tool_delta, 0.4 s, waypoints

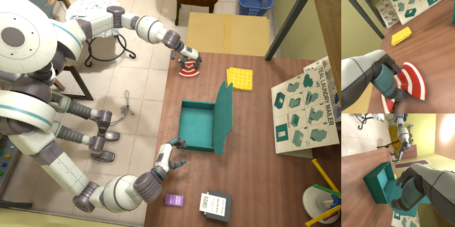R 20 929 225, 71 68 19, -8 -19 98, 50, tips 22 23 153, 30 93 155, 5 93 155. L 95 1100 856, 2 100 -1, -100 2 -4, 60, tips 21 -10 153, 30 -88 156, 6 -92 155. Base. Camera 1881, -3 91 42, 100 3 0

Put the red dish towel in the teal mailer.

R500501501501500500501t500500500i500500500m500500500 L499501506499500500485t500501500i500515499m500519500 B500500500
